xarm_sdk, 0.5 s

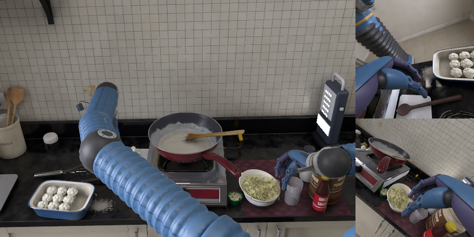R 539 90 194, 17 30 -94, 97 12 21, 35, tips 15 17 144, 23 66 142, 6 67 142, -11 67 137. L 750 711 147, -6 28 -96, 89 45 8, 27, tips 15 -20 144, 23 -62 142, 6 -62 142, -11 -63 137. Camera -430 407 1049, 85 1 -53, 0 -100 -3
right.set_servo_cartesian([539.4, 90.0, 193.8, 167.2, -15.4, 100.4])
right.set_gripper_position(255)
right.move_thumb(14.6, 16.6, 144.5)
right.move_index(23.1, 66.1, 142.4)
right.move_middle(6.1, 66.7, 141.7)
right.move_ring(-10.7, 67.2, 137.1)
left.set_servo_cartesian([749.5, 711.0, 146.8, 175.2, -15.8, 118.4])
left.set_gripper_position(198)
left.move_thumb(14.7, -20.3, 144.4)
left.move_index(22.8, -62.4, 142.1)
left.move_middle(5.9, -62.4, 142.4)
left.move_ring(-10.7, -63.1, 137.2)

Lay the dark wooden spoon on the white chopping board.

right.set_servo_cartesian([540.0, 90.0, 193.6, 167.2, -15.4, 100.4])
right.set_gripper_position(257)
right.move_thumb(14.8, 17.1, 144.4)
right.move_index(23.1, 66.6, 142.7)
right.move_middle(6.1, 66.8, 141.6)
right.move_ring(-10.7, 67.3, 137.0)
left.set_servo_cartesian([747.6, 710.2, 167.5, 174.7, -15.3, 118.4])
left.set_gripper_position(199)
left.move_thumb(15.3, -19.7, 144.4)
left.move_index(23.0, -62.9, 141.7)
left.move_middle(5.8, -62.5, 142.5)
left.move_ring(-10.7, -63.3, 137.0)
